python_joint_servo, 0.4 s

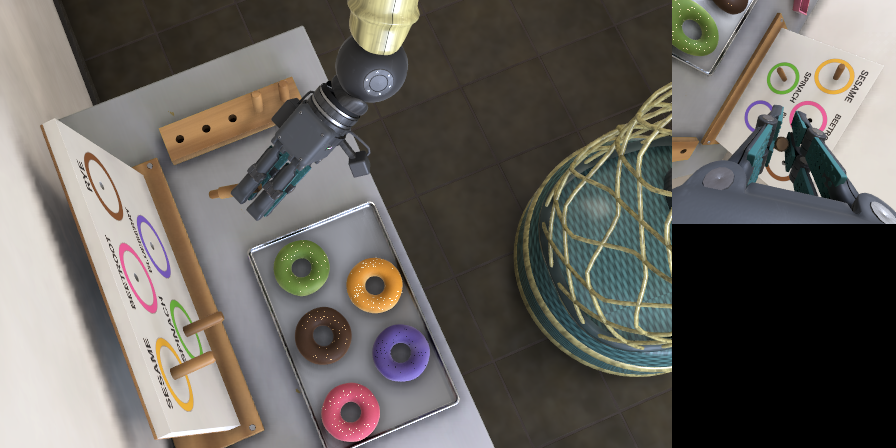R joints 130 26 24 116 3 30 -140, 831 -120 259, 77 32 -55, 47 30 83, 14. Torso joints 772. Camera 843 234 1428, -8 -24 -97, -95 32 0
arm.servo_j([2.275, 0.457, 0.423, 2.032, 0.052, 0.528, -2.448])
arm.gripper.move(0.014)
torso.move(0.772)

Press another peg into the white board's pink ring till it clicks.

arm.servo_j([2.227, 0.398, 0.437, 1.923, -0.122, 0.446, -2.566])
arm.gripper.move(0.001)
